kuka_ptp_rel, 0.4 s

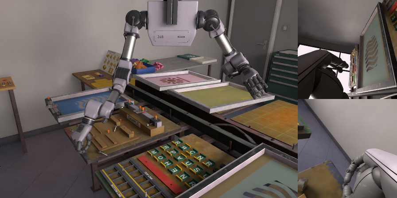R joints 19 10 57 -8 -42 30, 568 -409 9, 0 0 -100, 90 -44 0, 0, tips 16 36 108, 22 56 109, 5 44 69, -11 40 61, -27 38 56. L joints -24 35 132 -11 -51 4, 427 413 282, 42 53 -74, -90 36 -26, 96, tips 15 12 123, 26 -105 124, 5 -106 125, -16 -106 122, -40 -102 103. Torso joints 707. Base. Camera 1503 6 668, -93 -9 -36, -10 100 0

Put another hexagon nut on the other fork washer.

R: PTP_REL {A1 -2.19, A2 1.14, A3 12.38, A4 2.43, A5 -10.14, A6 -1.81}
R: SET_thumb({thumb_x -0.6, thumb_y 1.0, thumb_z 0.2})
R: SET_index({index_x 0.0, index_y -1.2, index_z -0.7})
R: SET_middle({middle_x 0.0, middle_y 0.1, middle_z -2.6})
R: SET_ring({ring_x -0.1, ring_y 1.0, ring_z -2.3})
R: SET_little({little_x -0.1, little_y 0.0, little_z -2.6})
L: PTP_REL {A1 -0.05, A2 0.11, A3 0.00, A4 -0.02, A5 0.02, A6 0.12}
